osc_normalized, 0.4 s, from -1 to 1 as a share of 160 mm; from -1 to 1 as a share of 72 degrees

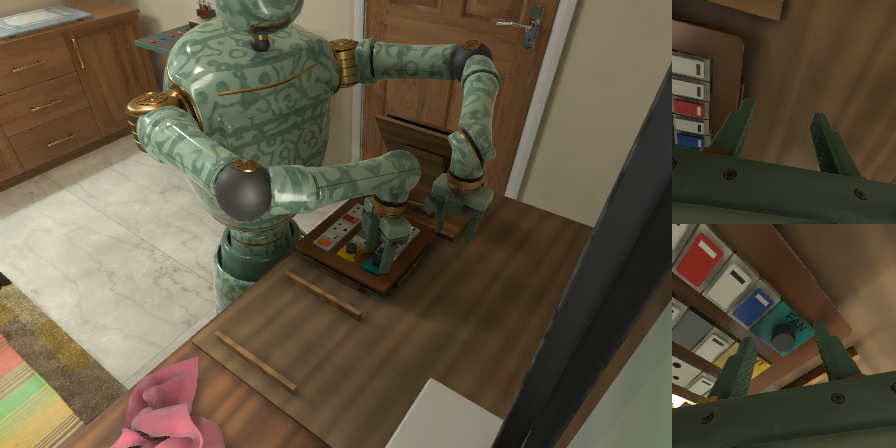R 478 9 78, -4 -13 -99, 95 -30 0, 57. L 556 160 111, 0 0 -100, 98 22 0, 57. Base. Camera 943 -507 740, -58 50 -64, 66 75 -1

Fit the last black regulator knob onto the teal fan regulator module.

[0.029, -0.241, 0.161, 0.021, -0.005, 0.000, -0.04, 0.000, 0.000, 0.000, 0.000, 0.000, 0.000, -0.03, 0.000, 0.000, 0.000]
